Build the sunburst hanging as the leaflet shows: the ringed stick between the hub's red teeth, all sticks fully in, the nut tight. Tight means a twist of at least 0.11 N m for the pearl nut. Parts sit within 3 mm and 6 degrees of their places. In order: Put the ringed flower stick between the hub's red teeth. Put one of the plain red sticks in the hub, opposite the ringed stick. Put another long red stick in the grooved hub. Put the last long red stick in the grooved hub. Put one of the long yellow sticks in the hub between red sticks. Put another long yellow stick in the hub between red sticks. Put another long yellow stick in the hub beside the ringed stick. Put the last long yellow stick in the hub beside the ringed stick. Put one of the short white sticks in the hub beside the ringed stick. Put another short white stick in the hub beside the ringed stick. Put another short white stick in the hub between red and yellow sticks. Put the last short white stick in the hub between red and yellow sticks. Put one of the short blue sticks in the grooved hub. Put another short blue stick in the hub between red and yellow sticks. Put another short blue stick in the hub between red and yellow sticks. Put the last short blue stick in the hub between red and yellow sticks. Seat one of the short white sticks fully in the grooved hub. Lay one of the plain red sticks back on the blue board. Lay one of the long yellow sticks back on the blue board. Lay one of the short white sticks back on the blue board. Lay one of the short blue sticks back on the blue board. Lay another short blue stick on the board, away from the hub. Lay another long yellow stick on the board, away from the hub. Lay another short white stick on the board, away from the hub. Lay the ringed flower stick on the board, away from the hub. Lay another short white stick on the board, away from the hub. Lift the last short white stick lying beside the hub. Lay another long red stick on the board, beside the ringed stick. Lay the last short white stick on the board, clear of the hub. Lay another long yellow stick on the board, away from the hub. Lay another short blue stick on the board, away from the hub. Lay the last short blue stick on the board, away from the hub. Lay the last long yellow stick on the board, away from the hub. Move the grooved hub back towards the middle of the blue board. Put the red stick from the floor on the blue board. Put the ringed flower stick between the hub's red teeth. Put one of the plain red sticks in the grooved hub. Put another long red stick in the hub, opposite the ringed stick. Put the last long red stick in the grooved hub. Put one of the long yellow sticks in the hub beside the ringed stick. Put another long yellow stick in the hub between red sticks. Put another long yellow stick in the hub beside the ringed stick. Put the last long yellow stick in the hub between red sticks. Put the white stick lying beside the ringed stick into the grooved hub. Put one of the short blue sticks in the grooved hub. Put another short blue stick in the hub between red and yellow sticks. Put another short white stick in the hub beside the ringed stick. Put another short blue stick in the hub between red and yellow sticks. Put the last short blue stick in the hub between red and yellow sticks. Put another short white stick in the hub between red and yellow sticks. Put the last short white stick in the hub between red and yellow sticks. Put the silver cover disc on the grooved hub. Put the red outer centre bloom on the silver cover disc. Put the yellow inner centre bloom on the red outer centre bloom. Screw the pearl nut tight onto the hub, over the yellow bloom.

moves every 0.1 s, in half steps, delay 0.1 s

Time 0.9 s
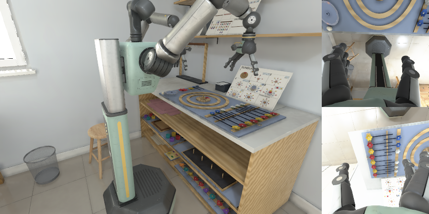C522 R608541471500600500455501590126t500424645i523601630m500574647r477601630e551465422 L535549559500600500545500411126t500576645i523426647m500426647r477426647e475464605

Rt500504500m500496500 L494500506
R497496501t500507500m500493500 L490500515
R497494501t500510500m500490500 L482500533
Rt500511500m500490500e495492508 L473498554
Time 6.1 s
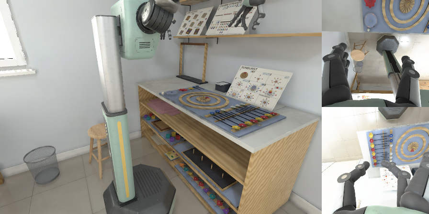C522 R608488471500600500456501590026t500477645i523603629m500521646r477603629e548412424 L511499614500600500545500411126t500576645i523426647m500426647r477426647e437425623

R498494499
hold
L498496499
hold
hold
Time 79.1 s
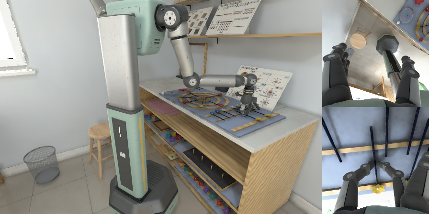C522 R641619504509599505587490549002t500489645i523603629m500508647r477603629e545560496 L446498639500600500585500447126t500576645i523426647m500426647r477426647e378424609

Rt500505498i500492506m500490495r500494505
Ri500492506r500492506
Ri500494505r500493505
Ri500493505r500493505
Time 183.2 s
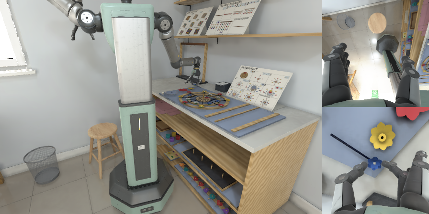C522 R587610672496600502408495540033t500472645i523594637m500523646r477587641e531553599 L346498610500600500596500526126t500576645i523426647m500426647r477426647e322424539

R496492375499520502500e476540410
R496498370499520502500e478534410
R496504370500522500500
R495510372498522499500
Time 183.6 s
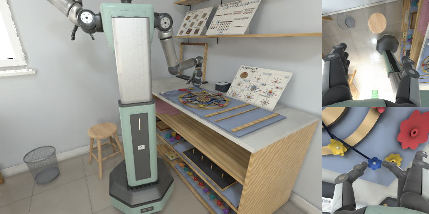C522 R586609645496600504415494553033t500472645i523594637m500523646r477587641e524561579 L346498610500600500596500526126t500576645i523426647m500426647r477426647e322424540

R496514381497518501500
R496516398497516501500
R498512431498512499500
R500510461500506500500
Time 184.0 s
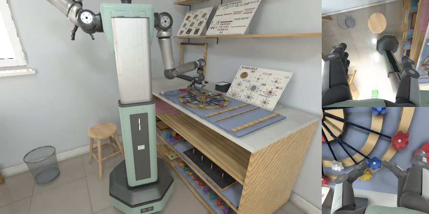C522 R585612622496600504423495564033t500472645i523594637m500523646r477587641e516564567 L346498610500600500596500526126t500576645i523426647m500426647r477426647e322424540

R500506483
R500502496
R501500498498500499500
hold
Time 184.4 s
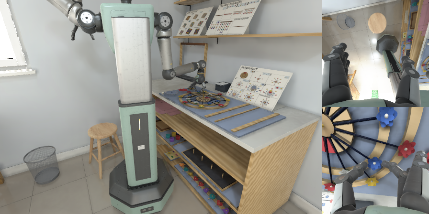C522 R585613619496600504424495565033t500472645i523594637m500523646r477587641e515564566 L346498610500600500596500526126t500576645i523426647m500426647r477426647e322424540

R501498498
hold
R500504500
R498510499
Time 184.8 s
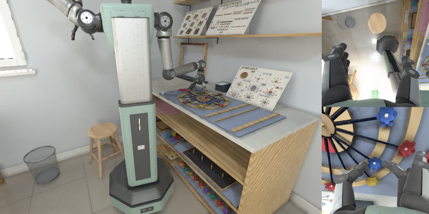C522 R585613619496600503424495565033t500472645i523594637m500523646r477587641e515564566 L346498610500600500596500526126t500576645i523426647m500426647r477426647e322424540

R498512499
R498508499
R500504500
R501500498
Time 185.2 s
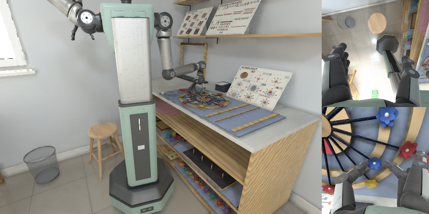C522 R584615619496600503424495565033t500472645i523594637m500523646r477587641e514564566 L346498610500600500596500526126t500576645i523426647m500426647r477426647e322424540

hold
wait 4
R503500499
hold
hold
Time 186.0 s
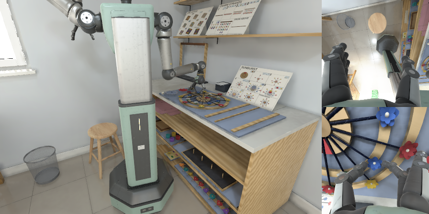C522 R585615619496600503424495565033t500472645i523594637m500523646r477587641e514564566 L346498610500600500596500526126t500576645i523426647m500426647r477426647e322424540

hold
R499502497
R499504497
R499506497
R500506496
R500504494
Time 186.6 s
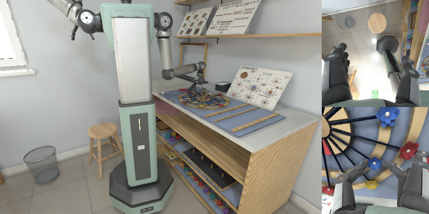C522 R584616619496600503424495565033t500472645i523594637m500523646r477587641e513564567 L346498610500600500596500526126t500576645i523426647m500426647r477426647e322424540

R501500492
hold
hold
hold
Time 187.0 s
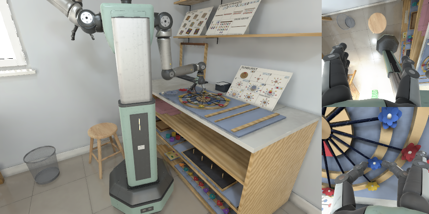C522 R584617618496600503424495565033t500472645i523594637m500523646r477587641e513564566 L346498610500600500596500526126t500576645i523426647m500426647r477426647e322424540

Rt500502499m500497499
R501500498t500501500m500499500
Rt500499500m500501500
R500500500t500499500
R500500500t500498500m500501500
